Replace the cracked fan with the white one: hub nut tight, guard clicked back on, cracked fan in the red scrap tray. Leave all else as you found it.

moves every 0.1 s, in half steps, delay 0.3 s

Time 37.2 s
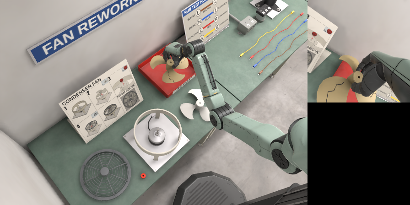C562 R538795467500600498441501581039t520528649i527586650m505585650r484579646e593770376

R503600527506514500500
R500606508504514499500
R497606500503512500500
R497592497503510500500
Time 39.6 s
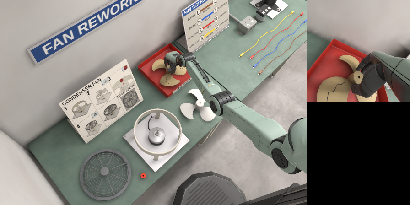C562 R542839488500600500459500591045t519525648i528589650m505588650r484582646e590759386

Ri500499500
hold
hold
hold
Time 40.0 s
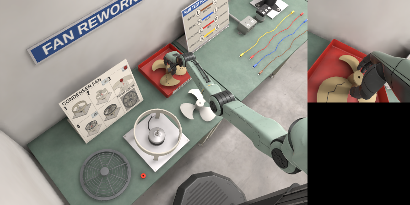C562 R542839488500600500459500591063t519515648i527597650m505597650r484597646e590759386

R500498500
R500488500
R500470500
R503458494500502500500
R513456482
R519458471500502500500
R525466463
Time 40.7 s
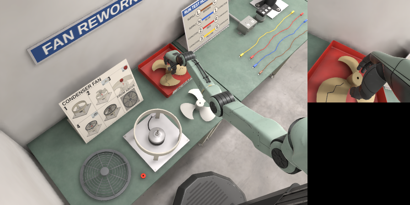C562 R542835488500600500459500591063t519515648i527597650m505597650r484597646e591760385

R534484452499502501500
R540498443497504500500
R547502434
R552502424499502499500
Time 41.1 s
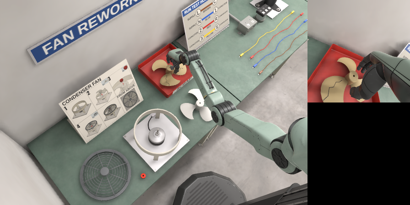C562 R545827484500600501461499592063t519515648i527597650m505597650r484597646e595770377

R555502418499504499500
R558502418497504500500
R558502418497504500500
R556504420
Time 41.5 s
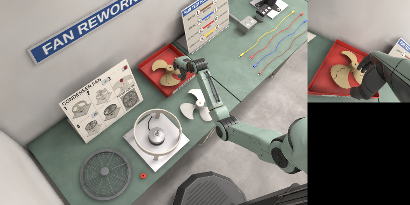C562 R554826470500600501463499593063t519515648i527597650m505597650r484597646e602783362

R556504420497502500500t500501500
R556504420497504500500
R555506421
R550510425497502497500
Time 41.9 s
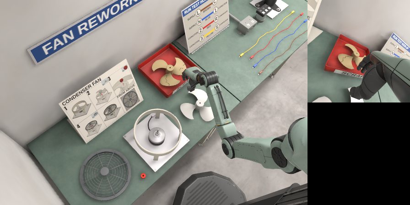C562 R568826450500600501466499594063t519515648i527597650m505597650r484597646e610792344

R541514442499502499500
R528520463497502500500
R513516482
R503506494
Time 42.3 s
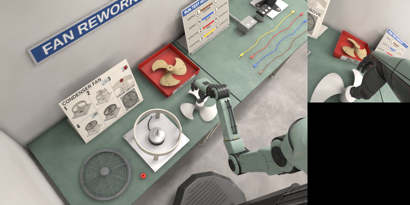C562 R580827432500600501468499595063t519516648i527597650m505597650r484597646e617797327

hold
hold
R503514500t500501500i500499500r500499500
R504530502i500499500r500497500
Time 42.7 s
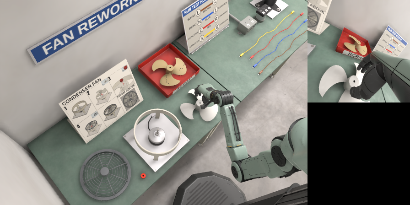C562 R583829427499600500469500595063t519516648i527597650m505597650r484597646e619798321

R506538500t500508500i500496500m500498500
R503536500t500501500i500499500m500499500r500499500
R503528500t500503500i500498500r500499500
R501520499t500498500m500498500
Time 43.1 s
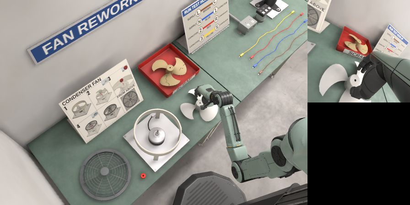C562 R584833427500600500469500595062t519516648i527596650m505597650r484596646e619798320

R500510500
Rt500499500
R500500500
hold
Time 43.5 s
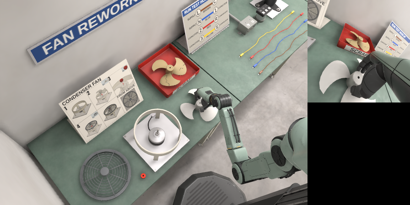C562 R584839427500600500469500595057t519519648i527594650m505596650r484594646e620798319

Rt500501500i500498500m500499500r500498500
Rt500505500i500495500m500495500r500495500
Ri500495500r500495500
Rt500504500i500494500m500495500r500495500
Rt500504500i500494500m500495500r500494500
Ri500499500m500495500r500494500
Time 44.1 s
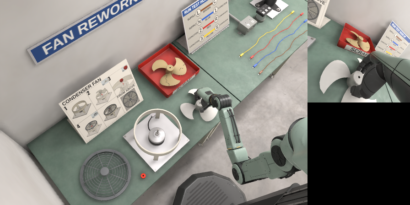C562 R584839427500600500469500595054t519520649i527592650m505593650r484592646e620798318

Rt500499500m500495500r500494500
Rm500495500r500494500
Rt501511498i500491498m500498499r500497500
Rt502524495i500485497m500496498
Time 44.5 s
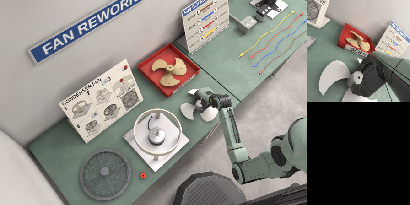C562 R584839427500600500469500595043t519524649i527587650m505586650r484585646e620798318

R500498500t503534491i500481495m500494497
R500488500t502531492m500492498
R500472500500496500500t502530491i499480495m501490497r500499500
R500450500500492500500t502527493i499482496m501491498
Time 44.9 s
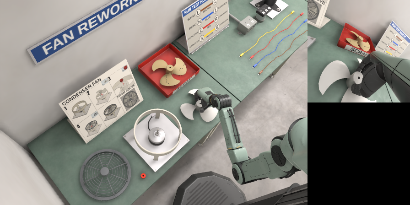C562 R584839427500600500469500595041t520525648i527585650m505584649r484580646e620798318

R500430500500488500500t502522495i499484497m501493498
R499412501500484500500t502525494i499482496m501491498
R496402498500484500500t502529492i499480495m501490497
R488398490500482500500t503530491
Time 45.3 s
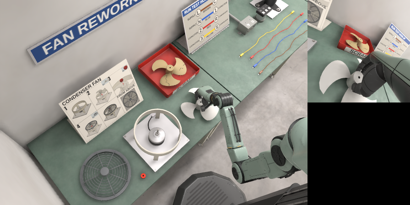C562 R584834427500600500466500594039t520527648i527586650m505585650r484579646e620798320

R475404479499482499500
R459418465499482499500
R441434451499482501500
R428458441499482501500
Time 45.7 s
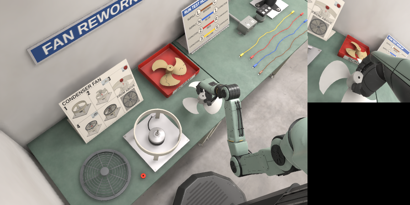C562 R583813426500600501454499589039t519527648i527586650m505585650r484579646e618797327

R424476437497482500500
R421490434497482500500
R421496434499480501500
R421500434499482501500
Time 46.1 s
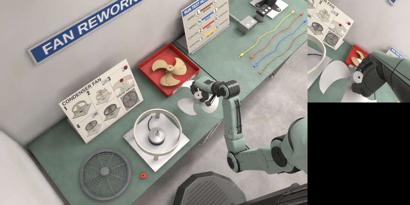C562 R573800418500600501444499583039t520527648i527586650m505585650r484579646e615796331

R420500432499482501500
R420502432499482501500
R420502432499482501500
R421502434499482501500
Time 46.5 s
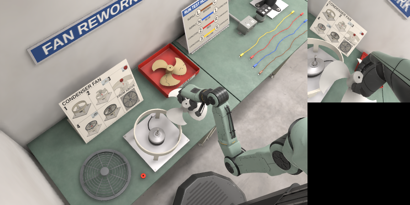C562 R554798402501600500432500573039t520527648i527586650m505585650r484579646e612797328

R423500435500482503500
R427500440500484503500
R437500447499486501500
R454500463499488501500
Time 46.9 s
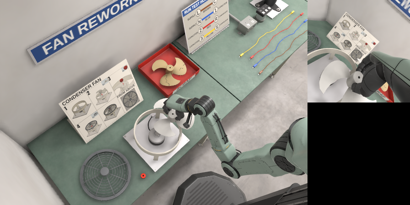C562 R536798387501600500423501563039t520527648i527586650m505585650r484579646e608797326

R474498478
R488498490499498501500
hold
hold
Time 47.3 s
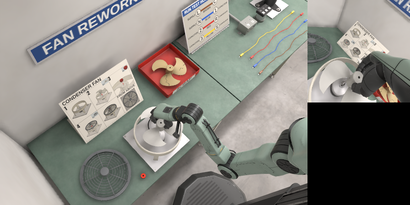C562 R522798376501600501416500555039t520527648i527586650m505585650r484579646e603796325

hold
R500508500
R500516500
R500516500
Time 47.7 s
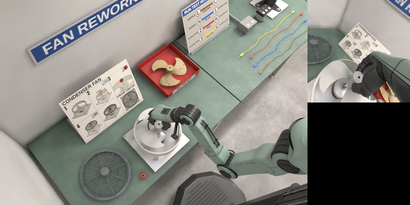C562 R521798375500600500416500554039t520527648i527586650m505585650r484579646e603796325

R500516500
R500522500
R500530500
R501538499
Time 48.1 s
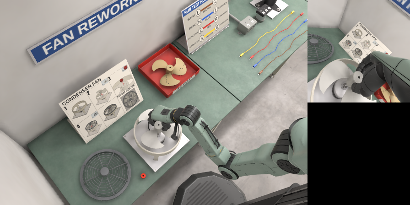C562 R520801375500600500416500554039t520527648i527586650m505585650r484579646e604796324

R503544500
R501542501
R501538499
R501528499
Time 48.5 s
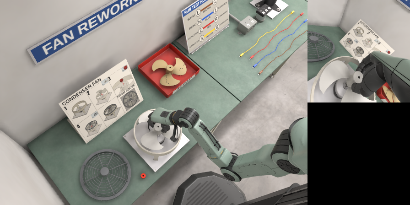C562 R520808375500600500416500554039t520527648i527586650m505585650r484579646e608797321

R500516500
R500508500
hold
hold
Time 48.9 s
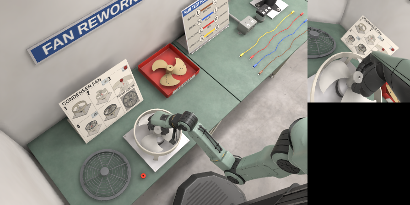C562 R521816375500600500416500554039t520527648i527586650m505585650r484579646e611798319

R500504500t501522494i500484496m500492497
Rt500508499i500495499m500497499
Rt501500500i500501500m500501500
Rt501500500r500501500
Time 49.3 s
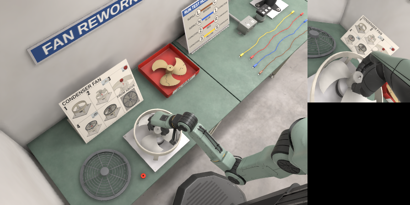C562 R521817375500600500416500554039t520527648i527586650m505585650r484579646e612798318

Rt500500499i500501500m500501500r500502500
Ri500501500m500501500
Rt500498500i500503500m500503500r500504500
Rt500494501i499507500m500507500r500508500
Rt500491501i500507500m500508500r500513500
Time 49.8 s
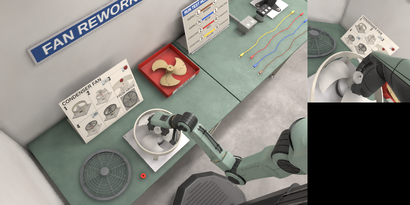C562 R521817375500600500416500554043t520525648i528587650m505586650r484580646e612798318

Rt500494500i500504500r500511500
Rt500498500
hold
hold
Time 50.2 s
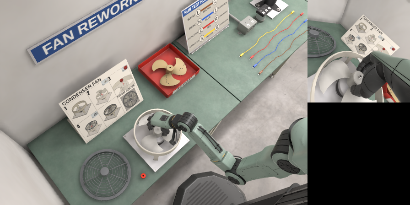C562 R521817375500600500416500554055t520519649i527594650m505592650r484588646e612798318

R500498500
hold
hold
R500496500500498500500
R500476500500496500500
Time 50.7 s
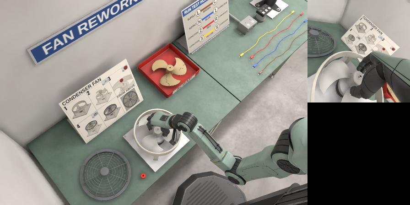C562 R521817375500600500416500554059t520517649i527595650m505595650r484595646e612798318

R497458494500494500500
R488456467500490500500
R479464437500486500500
R474480414500484500500
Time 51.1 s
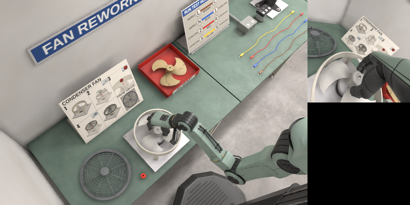C562 R521815375500600500415500553059t520517649i527595650m505595650r484595646e611798319

R469494403500484500500
R466500400499484499500
R468500401499484499500
R469502403499484501500
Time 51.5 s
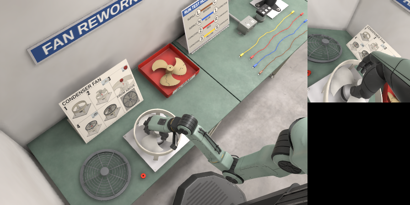C562 R516807363500600501410499544059t520517649i527595650m505595650r484595646e609798319

R468506404499484501500
R470524410497484500500
R474548420497484500500
R483574447499484501500
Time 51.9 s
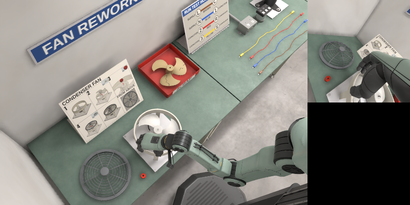C562 R509808341500600501406500533059t520517649i527595650m505595650r484595646e608798315

R491592476499484501500
R499598493499486501500
R501592501497486503500
R501572501497490503500
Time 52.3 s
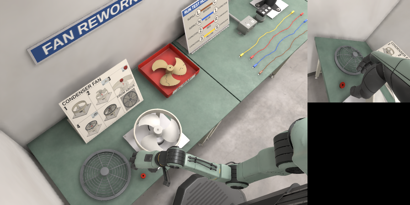C562 R503817324501600501402501521059t520517649i527595650m505595650r484595646e610798313

R501548501499494501500
R503524503
R501508501
hold
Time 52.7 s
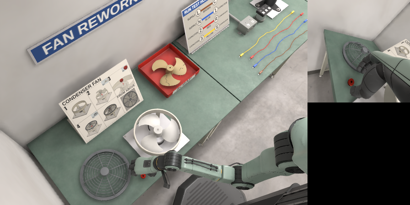C562 R503836323500600500401500511059t520517649i527595650m505595650r484595646e616798312

hold
R500512500t500503500i500498500m500498500r500498500
R500526500t500506500i500494500m500495500r500495500
R501532499t500506500i500491500m500491500r500495500
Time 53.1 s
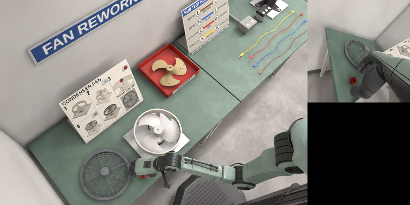C562 R503840323500600500401500510059t520517649i527595650m505595650r484595646e617799312

R501532499t500505500i500494500m500495500r500495500
R501526499t500504500i500495500m500495500r500494500
R500518500t500504500m500496500
R500508500t500504500
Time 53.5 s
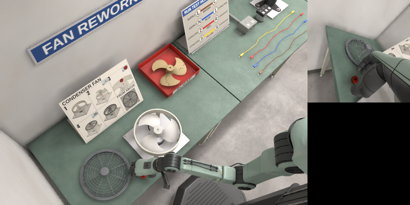C562 R503844323500600500401500510049t520522649i527589650m505590650r484591646e618799312

R500502500t500506499i500495499m500498499
Rt501514497i500491498m500496499
Rt499500500i500500499m500501500
Rt499497501i500501501m500500501r500498500
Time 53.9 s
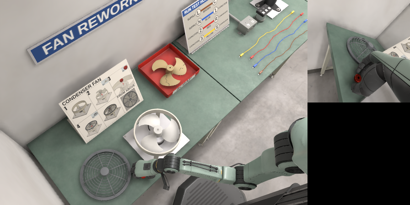C562 R503848323500600500401500510039t520527649i527584650m505584650r484585646e618799312

Rt499498501i500499501m500497500r500494500
Rt500503500i500497500m500495500
Rt500505500i500495500m500495500r500494500
Rt500504500i500495500m500496500r500494500
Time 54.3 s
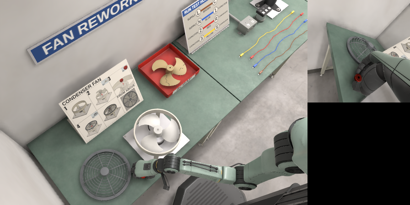C562 R503848323500600500401500510032t520531648i527581649m505583650r484584646e618799312

Rt500503500m500495500r500494500
Rt500499500i500499500m500495500r500494500
Rm500495500r500494500
Rt500505499i500497499m500500499r500497500
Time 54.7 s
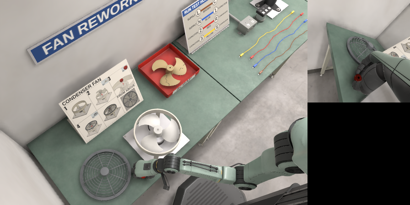C562 R503848323500600500401500510023t520535649i527577650m505577650r484577646e618799312

Rt501512497i500493498m500500499
R500500500
R500488500500498500500t501511497m500498499
R500474500i499493498m500497499
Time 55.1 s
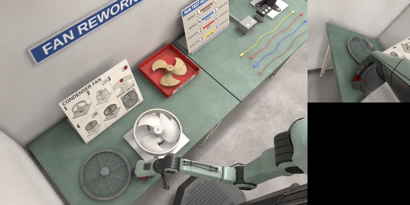C562 R503848323500600500401500510022t520534649i527575650m505574650r484570646e618799312

R500454500500494500500t501511498i499492498m500496499
R500436500500488500500
R500418500500484500500t501511497
R499406501500482500500t501513496i500491497m501496498
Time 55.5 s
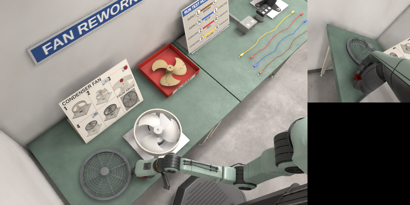C562 R503847323500600500400500510020t520537648i528575650m505575650r484570646e618799312

R499400501501482499500t501515495i500490497
R501402507500482497500t501516496i500489497m501495498
R508412529499482499500
R517428553499482499500
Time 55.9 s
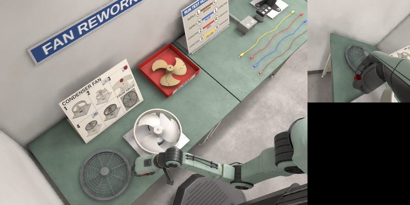C562 R503829323499600500400499498019t520537648i527575650m505575650r484570646e614798313

R525456576499480499500
R528482591500480497500
R531496597501482499500
R531498597500482500500
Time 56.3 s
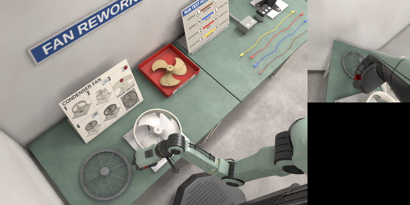C562 R505811327499600500401499486019t520537648i528575650m505575650r484570646e605797317

R532500596500482500500
R531500594501482499500
R530500593500482497500
R527500587500484497500
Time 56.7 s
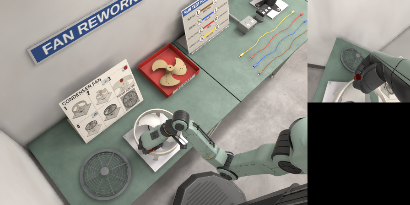C562 R512807349499600500405499470019t519537649i528575650m505575650r484570646e602796324

R521504566501488499500
R514506544501492499500
R508504520501496499500
R501502504
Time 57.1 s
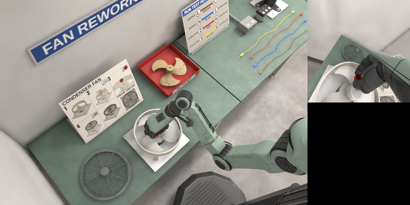C562 R519807369500600499410499457019t519537649i528575650m505575650r484570646e598793335

hold
hold
R499504501
R500508503
